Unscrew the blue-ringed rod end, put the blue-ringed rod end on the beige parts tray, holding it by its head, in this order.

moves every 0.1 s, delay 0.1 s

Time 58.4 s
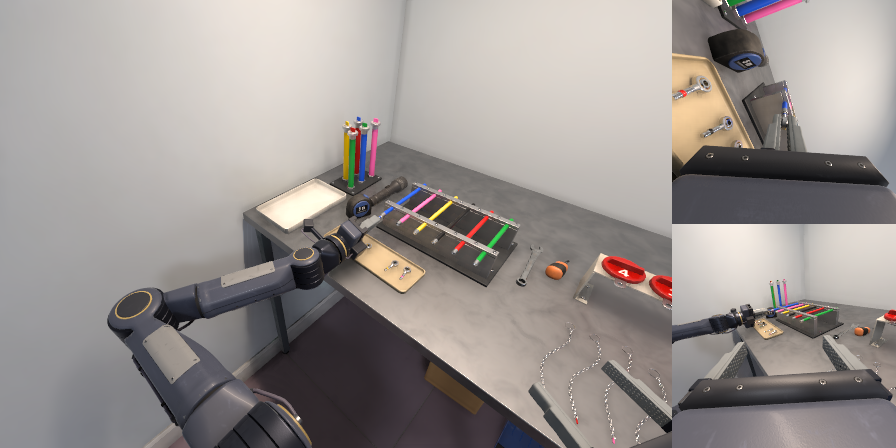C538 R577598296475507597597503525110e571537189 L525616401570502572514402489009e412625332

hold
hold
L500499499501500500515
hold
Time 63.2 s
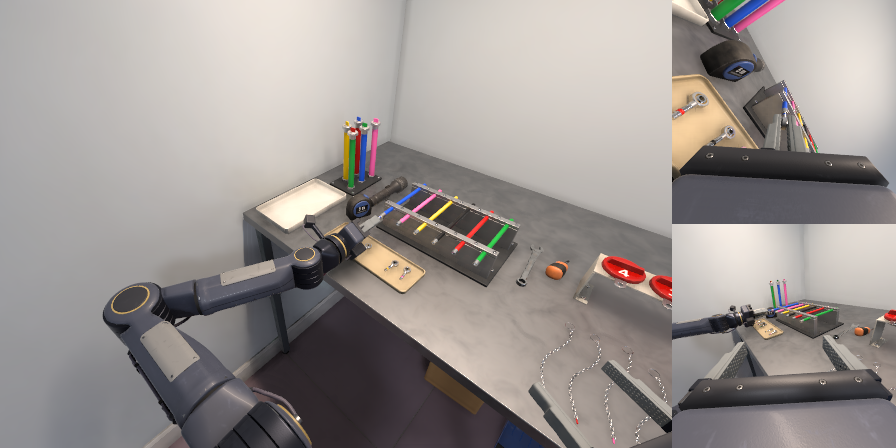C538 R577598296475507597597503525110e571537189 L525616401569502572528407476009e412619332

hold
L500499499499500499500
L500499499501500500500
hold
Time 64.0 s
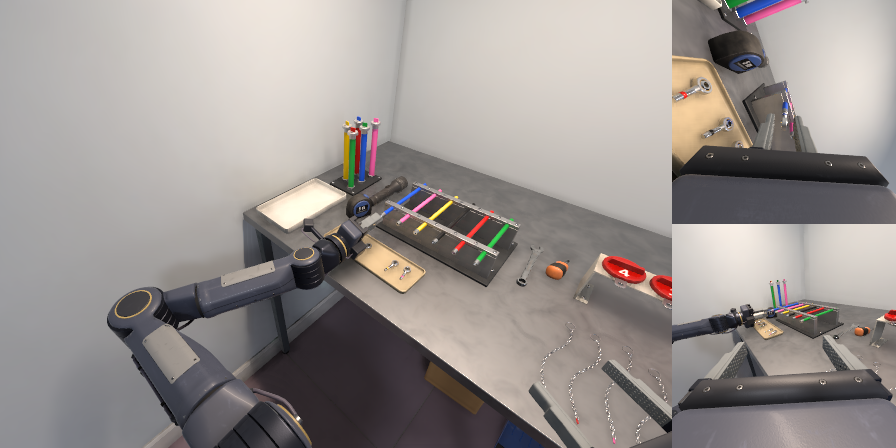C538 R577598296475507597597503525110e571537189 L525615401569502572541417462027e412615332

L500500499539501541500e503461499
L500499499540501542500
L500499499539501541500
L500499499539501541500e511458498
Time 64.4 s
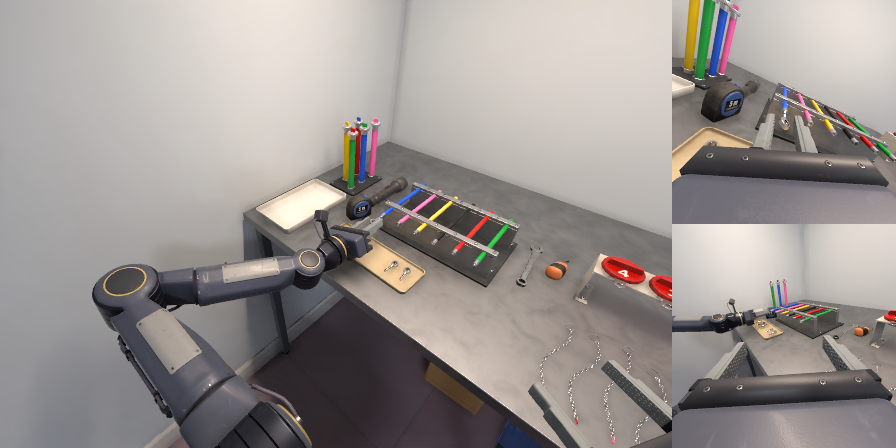C538 R577599296475507597597503525110e571537189 L525616402569502572572487432027e413599331

L501499499535501538500
L500499499518497528500
L499499499500492516500
L499499498491489510500
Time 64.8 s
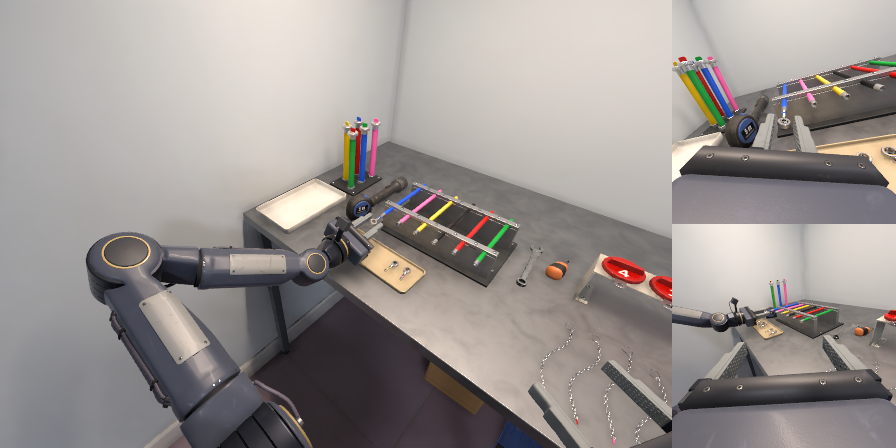C538 R577599296475507597597503525110e571537189 L525616401564509576569536437027e422577329

L499500498490489509500
L499499498490489509500
L499499499489489508500
L498498499489489508500
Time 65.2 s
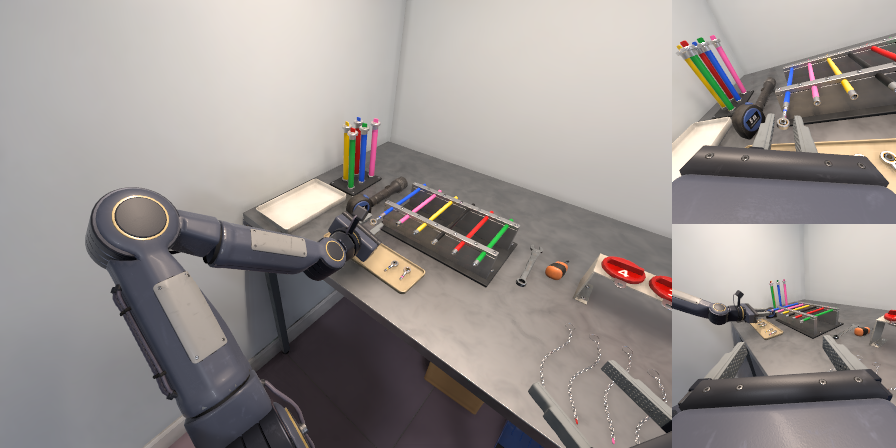C538 R577599296475507597597503524110e571537190 L525616401549528582574536443027e438557323

L498498499489489508500e530474484
L499498498489489508500e523483489
L499499499488489507500e517491496
L499498499488488507500e512496502
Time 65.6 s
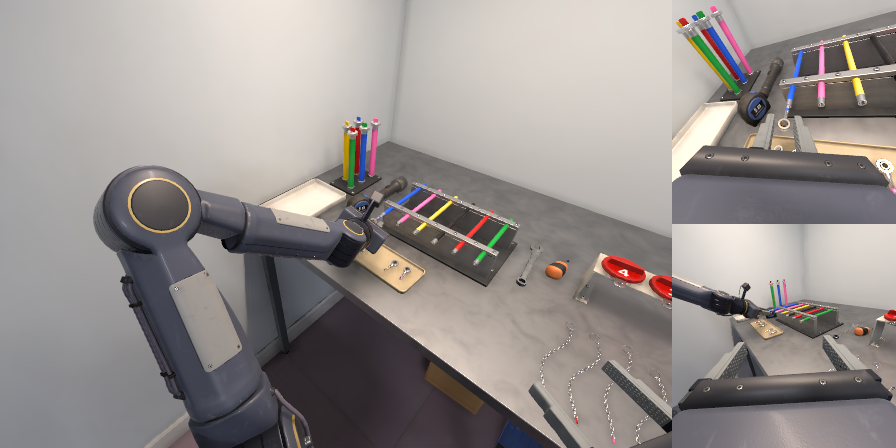C538 R577598296475507597597503525110e571537189 L525615401532546583578537449027e448548318

L499499498488489507500e507503509
L500500498488490507500
L499500498488490506500e502513520
L500500498492493504500
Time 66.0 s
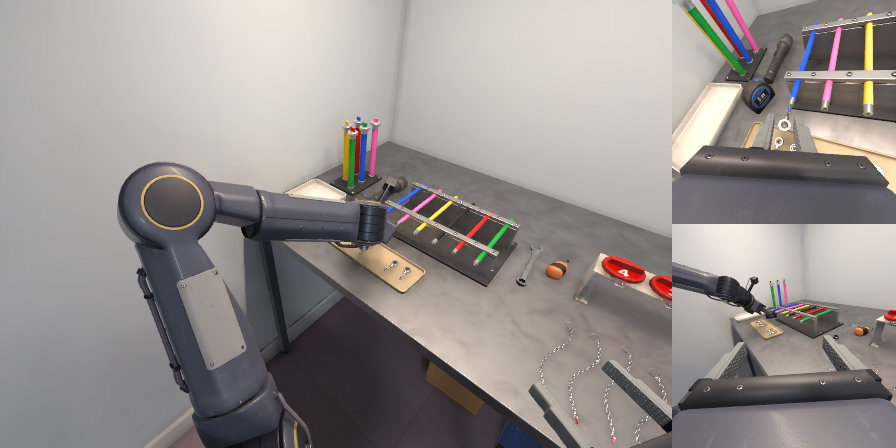C538 R577598296475507597597503525110e571537189 L525615401515562577582536455027e450551323

hold
hold
hold
L499500498
L500501498500500500473e496504503
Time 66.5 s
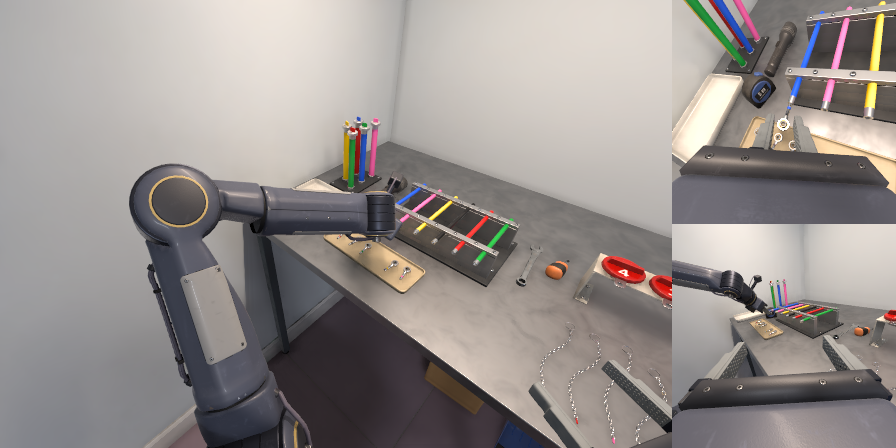C538 R577598296475507597597503525110e571537189 L525615401512564576582536457027e450552325

Le496504504
L500500499
hold
hold
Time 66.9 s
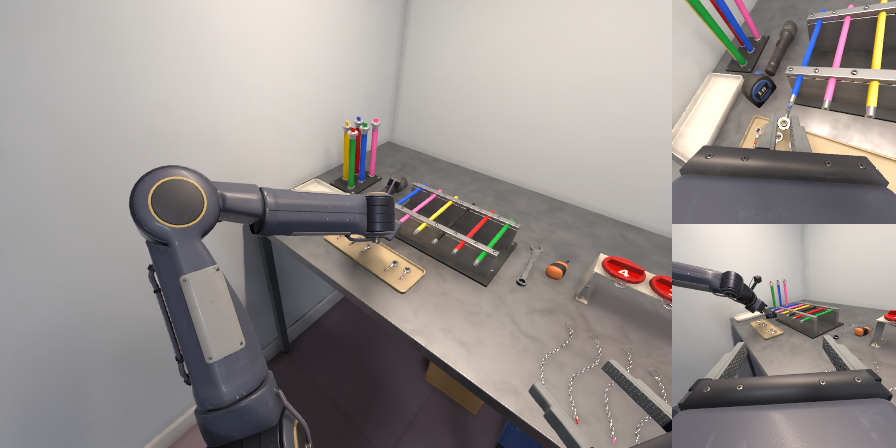C538 R577598296475507597597503525110e571537189 L524616401511564576582537457017e450553326

hold
L501500498499501498500
L501500498495501493500e489506502
L501500498489500488500e479515507
L501500498486500485500e476520508
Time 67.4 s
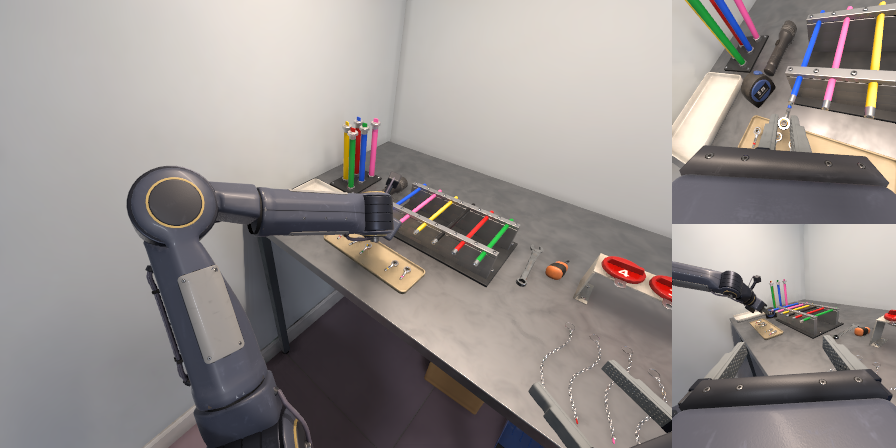C538 R577599296475507597597503525110e571537189 L524616401516567573584530455017e445556327

L500500498486500485500
L500500498487500485500
L500500498486500485500
L500500498486499485500
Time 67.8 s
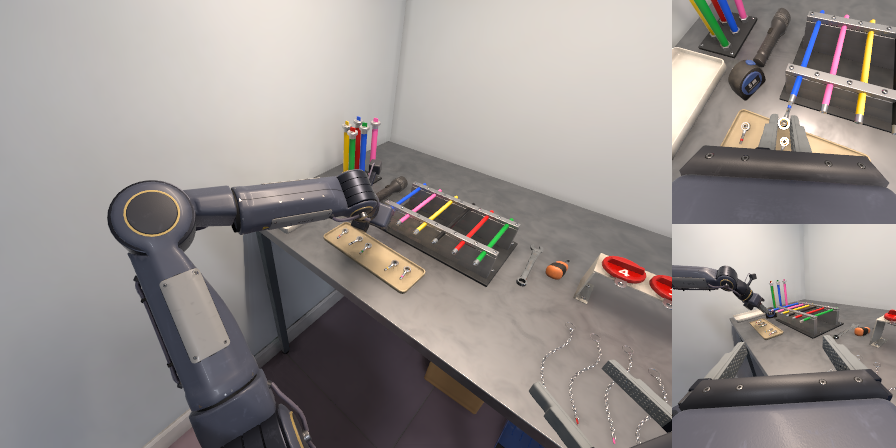C538 R577598296475507597597503525110e571537189 L524616401531575558587501451017e437563329

L500499498487499486500
L499499497492500491500
L498500496
L498499497
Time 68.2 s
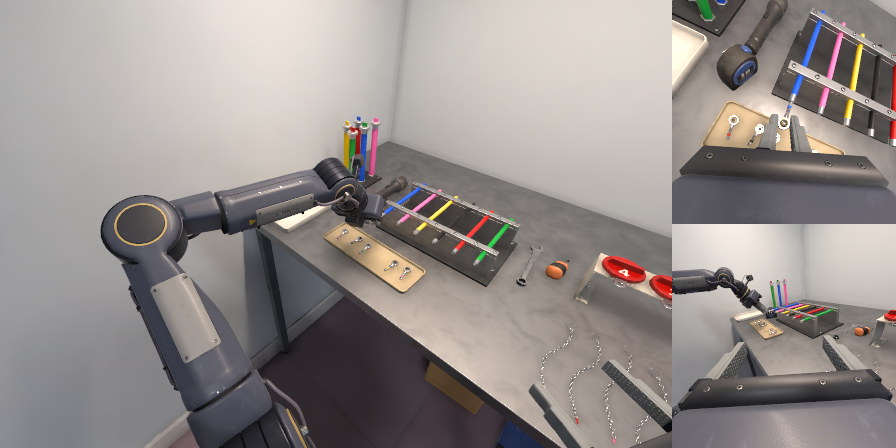C538 R577598296475507597597503525110e571537189 L524616400543577546586480453017e433568330

L499499499500500500500
hold
L500499499
L499498497
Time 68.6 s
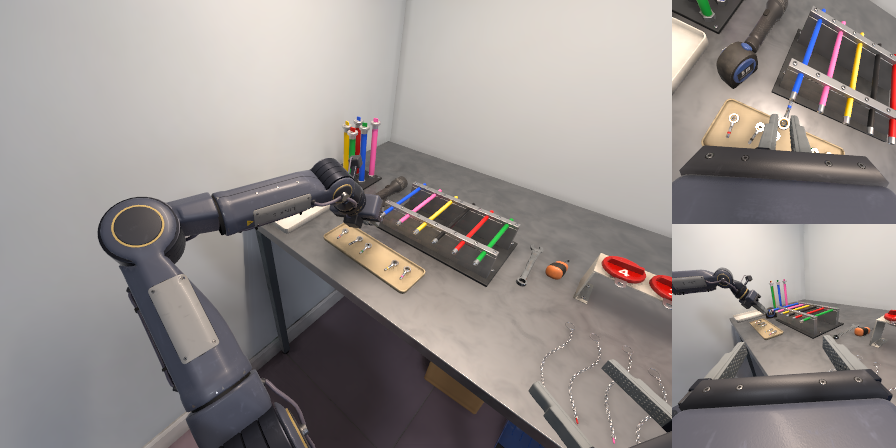C538 R577598296475507597597503525110e571537189 L524616400543577546586480453017e432568331

L496499491501502501500
L494501484503505503500
L496505475504507505500
L502509470505509506500
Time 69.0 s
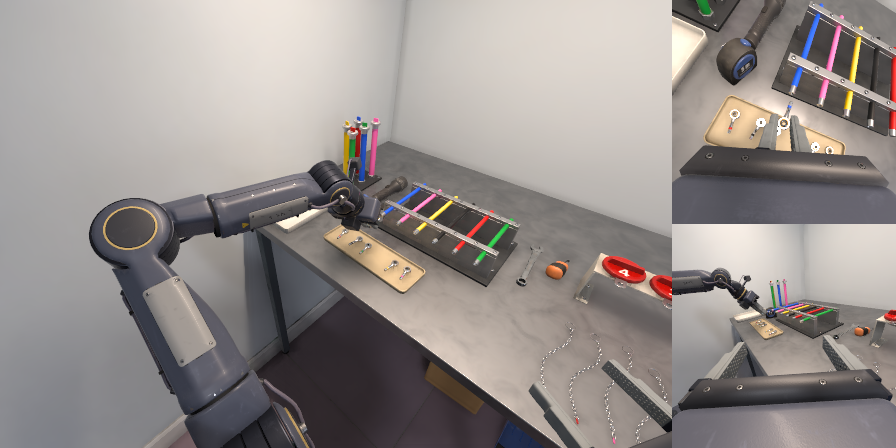C538 R577598296475507597597503525110e571537189 L522616395543577546584484449017e430566327

L507516470506510507500
L508521475506510507500
L507522483504508506500
L504519492503506504500
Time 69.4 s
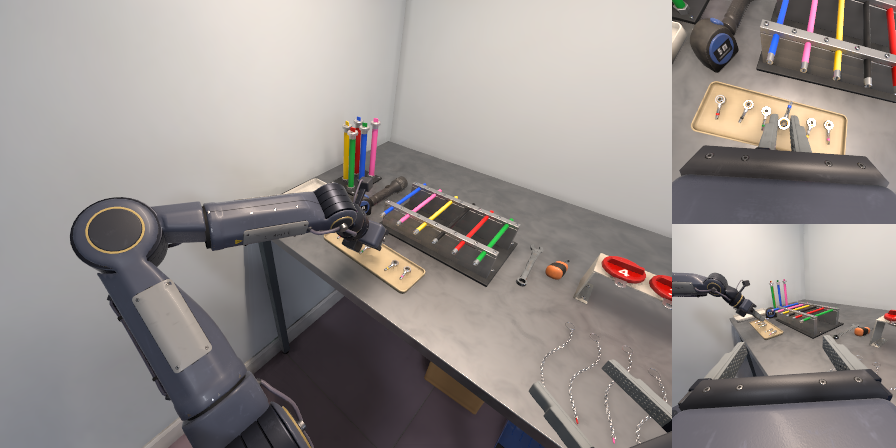C538 R577598296475507597597503525110e571537189 L524624384542578547577497437017e430564325

L501511497
L500504498
L499499499500500500500
L500499499
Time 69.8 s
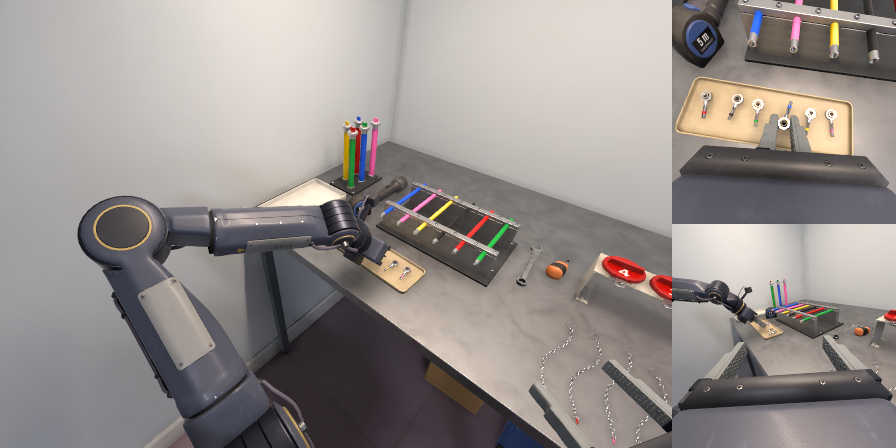C538 R577598296475507597597503525110e571537189 L525628383542578547575500434017e431564326

hold
L500504500
L499508500501500500500
L500508499
L500504499
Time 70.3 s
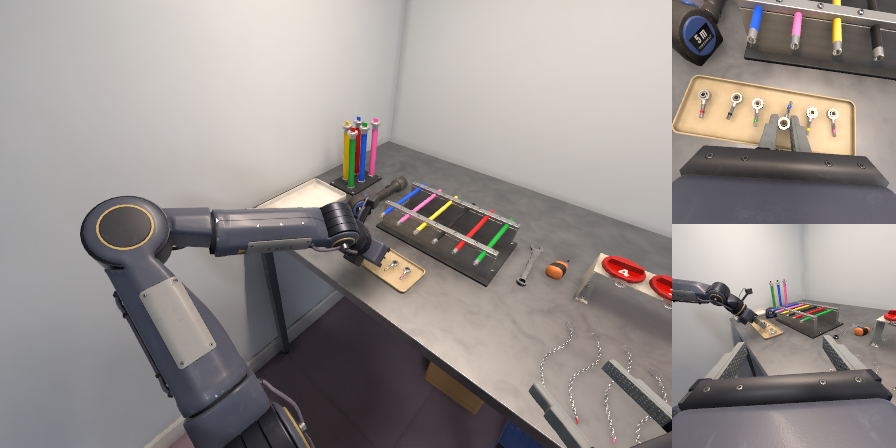C538 R577598296475507597597503525110e571537189 L525630383542578547575500434017e431565326

L500502499
hold
hold
L500499499500500500510
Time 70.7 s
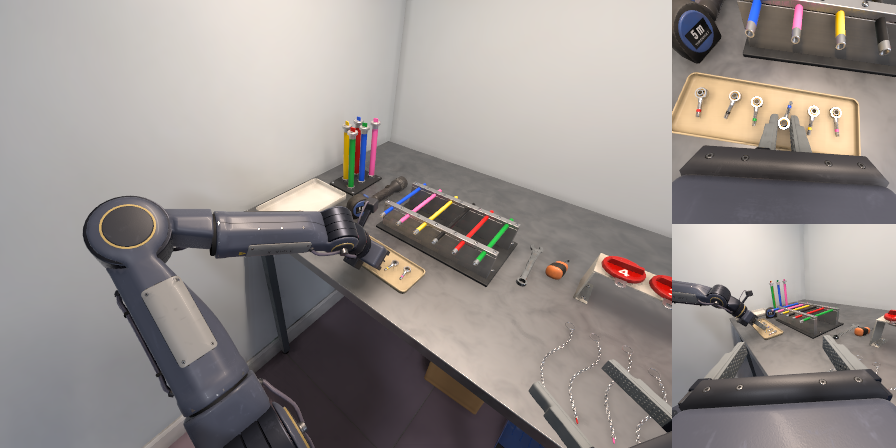C538 R577598296475507597597503525110e571537189 L525632383542578547575500434017e431565327

hold
hold
hold
L499497499
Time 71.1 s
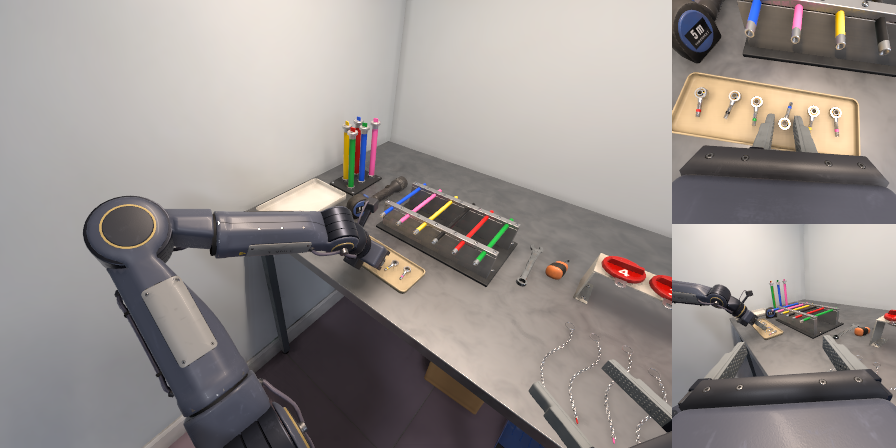C538 R577598296475507597597503525110e571537189 L525632383542578547575500434027e431565327

L498487498
L497474496
L495459493
L493450491
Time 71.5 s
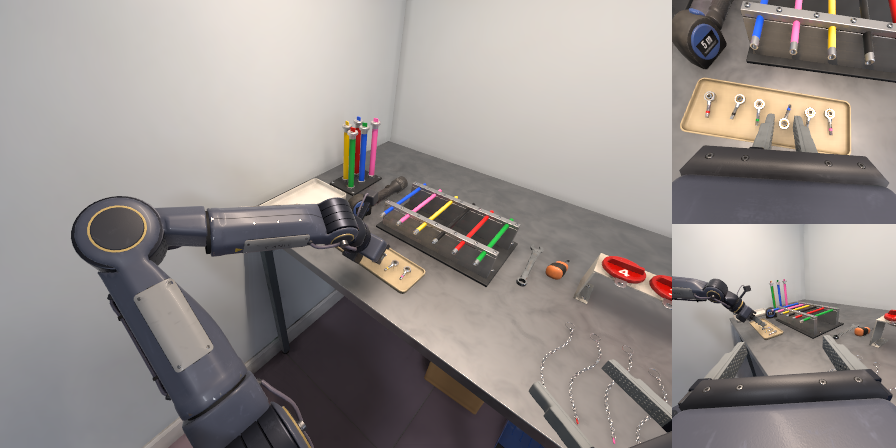C538 R577598296475507597597503525110e571537189 L524622382542578547575500434027e429562322

L492451490
L493457491
L495474494
hold
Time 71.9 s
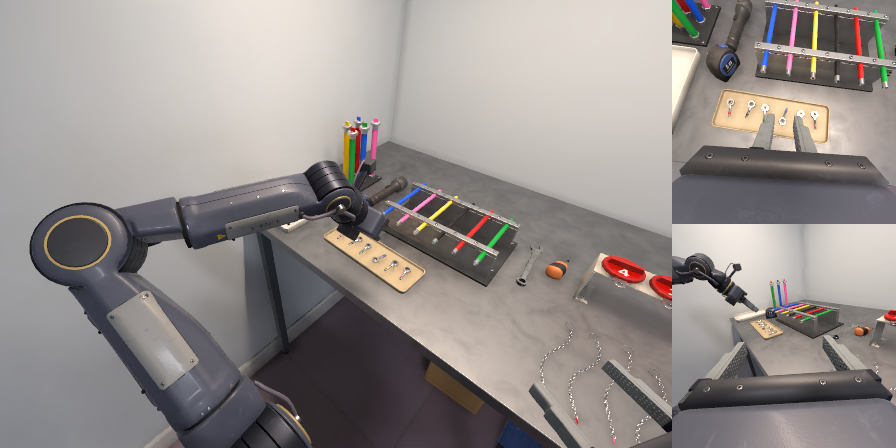C538 R577598296475507597597503525110e571537189 L521605379542578547575500434027e427560316

hold
hold
hold
hold
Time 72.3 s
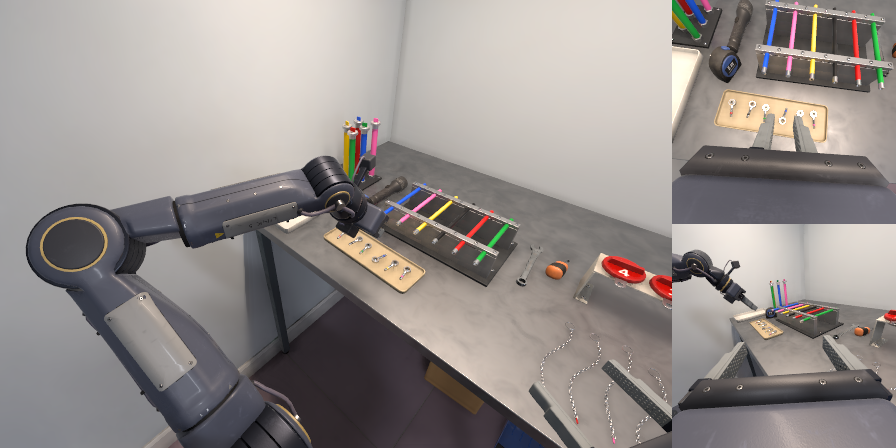C538 R577598296475507597597503525110e571537189 L521605379542578547575500434027e427560316

hold
hold
hold
hold
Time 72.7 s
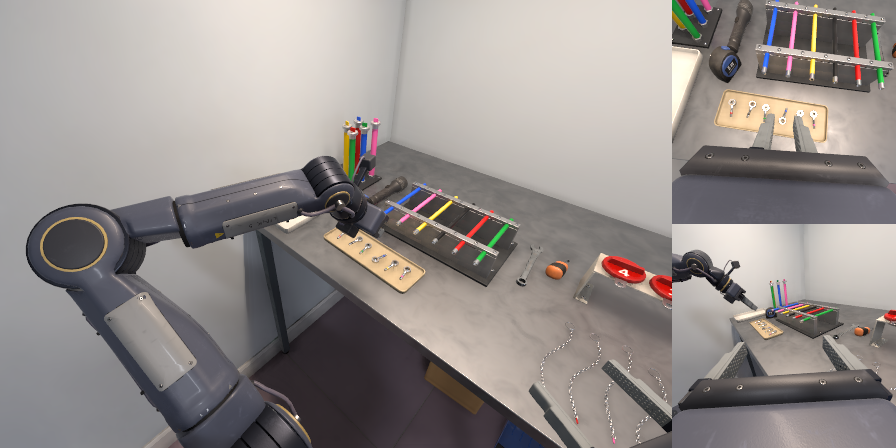C538 R577598296475507597597503525110e571537189 L521605379542578547575500434027e427560316

done
